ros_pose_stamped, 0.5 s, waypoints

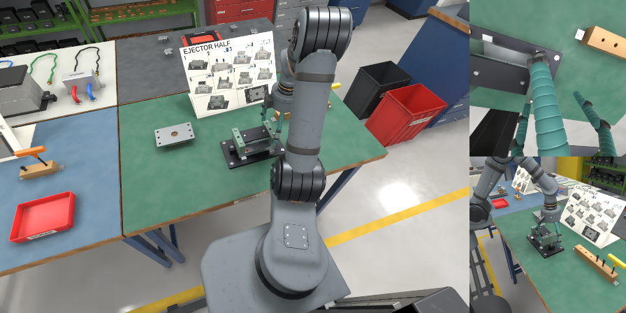R 517 -199 91, 2 0 -100, 86 -51 1, 123. Base. Camera 8 146 748, 54 -18 -82, -31 -95 0
pose: {position: {x: 0.5169, y: -0.1994, z: 0.0910}, orientation: {x: 0.869, y: 0.496, z: 0.008, w: 0.003}}
gripper: {position: 0.1233}
base: {forward: 0.0000, left: 0.0000, turn_left: 0.000}

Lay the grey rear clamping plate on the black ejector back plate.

pose: {position: {x: 0.5182, y: -0.1965, z: 0.1098}, orientation: {x: 0.868, y: 0.496, z: 0.009, w: 0.003}}
